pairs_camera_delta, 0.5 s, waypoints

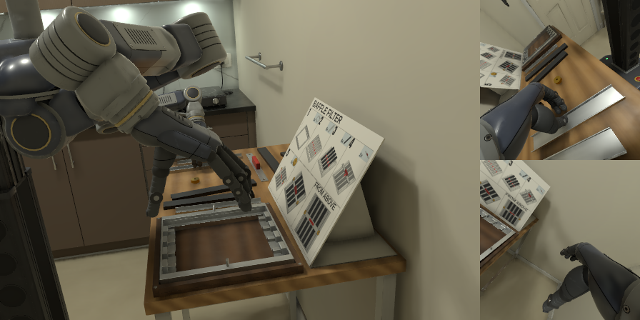R -56 56 543, 7 94 34, 98 -12 14, 96, tips 15 -12 123, 21 106 124, 4 106 125, -13 107 122, -28 104 102. L -148 9 1425, 7 94 34, -17 -33 93, 8, tips 15 -35 125, 24 -58 125, 7 -59 125, -10 -41 66, -22 -39 60. Base. Camera 1370, -7 -94 -34

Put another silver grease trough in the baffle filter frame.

R: thumb thumb_x=+0 thumb_y=+0 thumb_z=+0 | L: position x=+0 y=+12 z=+5 rotation rx=+0.0 ry=+0.0 rz=+0.0 grip=-6 thumb thumb_x=+0 thumb_y=-6 thumb_z=+0 index index_x=-1 index_y=+5 index_z=+0 middle middle_x=+0 middle_y=+4 middle_z=+0 ring ring_x=+0 ring_y=+0 ring_z=-1 little little_x=+0 little_y=+0 little_z=+0 | base forward=+0 left=+0 turn_left=+0.0
